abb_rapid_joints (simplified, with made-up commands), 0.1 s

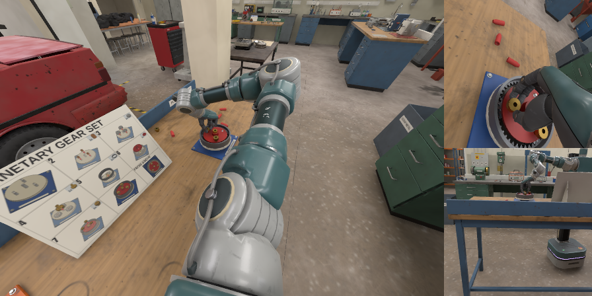R joints 49 108 -69 102 65 -87 122, 260 -645 927, 1 0 -100, -49 -87 0, 13, tips 6 32 123, 25 60 125, 7 61 124, -10 40 59, -21 40 54. Torso joints 671. Base. Head -78 46. Camera 67 -85 1393, 14 -68 -72, -98 -21 0
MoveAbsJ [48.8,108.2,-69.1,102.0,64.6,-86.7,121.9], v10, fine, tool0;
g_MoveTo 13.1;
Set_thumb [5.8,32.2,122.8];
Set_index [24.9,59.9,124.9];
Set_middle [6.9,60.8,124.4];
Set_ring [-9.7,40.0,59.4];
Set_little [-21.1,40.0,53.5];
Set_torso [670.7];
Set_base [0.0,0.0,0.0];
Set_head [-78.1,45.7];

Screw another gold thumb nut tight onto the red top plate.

MoveAbsJ [48.8,107.3,-68.4,100.8,65.6,-88.7,123.2], v50, fine, tool0;
g_MoveTo 0.0;
Set_thumb [24.0,65.7,108.0];
Set_index [20.9,44.1,118.5];
Set_middle [5.5,45.5,116.9];
Set_ring [-9.7,41.1,57.2];
Set_little [-20.9,40.1,52.2];
